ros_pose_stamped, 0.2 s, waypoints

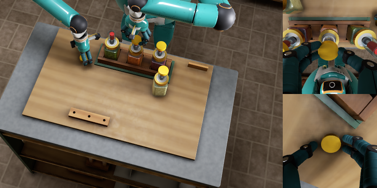R 413 -206 34, 0 1 -100, 77 64 1, 49, tips 0 -34 145, 12 32 146, -12 33 147. L 376 17 211, -2 1 -100, -5 -100 -1, 31, tips 0 23 144, 12 -24 146, -12 -25 146. Base. Camera 1229 186 1479, -44 -6 -90, -25 97 6
right_pose: {position: {x: 0.4126, y: -0.2058, z: 0.0342}, orientation: {x: -0.425, y: -0.905, z: -0.006, w: 0.005}}
right_gripper: {position: 0.0489}
right_thumb: {thumb_x: 0.0000, thumb_y: -0.0336, thumb_z: 0.1454}
right_index: {index_x: 0.0115, index_y: 0.0324, index_z: 0.1465}
right_middle: {middle_x: -0.0115, middle_y: 0.0326, middle_z: 0.1465}
left_pose: {position: {x: 0.3759, y: 0.0165, z: 0.2108}, orientation: {x: -1.000, y: 0.024, z: 0.008, w: 0.003}}
left_gripper: {position: 0.0308}
left_thumb: {thumb_x: 0.0000, thumb_y: 0.0230, thumb_z: 0.1444}
left_index: {index_x: 0.0115, index_y: -0.0243, index_z: 0.1458}
left_middle: {middle_x: -0.0115, middle_y: -0.0254, middle_z: 0.1461}
base: {forward: 0.0000, left: 0.0000, turn_left: 0.000}

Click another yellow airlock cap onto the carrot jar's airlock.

right_pose: {position: {x: 0.4135, y: -0.2058, z: 0.0342}, orientation: {x: -0.425, y: -0.905, z: -0.006, w: 0.005}}
right_gripper: {position: 0.0490}
right_index: {index_x: 0.0115, index_y: 0.0324, index_z: 0.1461}
right_middle: {middle_x: -0.0115, middle_y: 0.0328, middle_z: 0.1462}
left_pose: {position: {x: 0.3757, y: 0.0176, z: 0.2078}, orientation: {x: -1.000, y: 0.025, z: 0.012, w: 0.006}}
left_gripper: {position: 0.0159}
left_thumb: {thumb_x: 0.0000, thumb_y: -0.0028, thumb_z: 0.1337}
left_index: {index_x: 0.0115, index_y: -0.0044, index_z: 0.1397}
left_middle: {middle_x: -0.0115, middle_y: -0.0048, middle_z: 0.1398}
base: {forward: -0.0002, left: 0.0000, turn_left: 0.000}
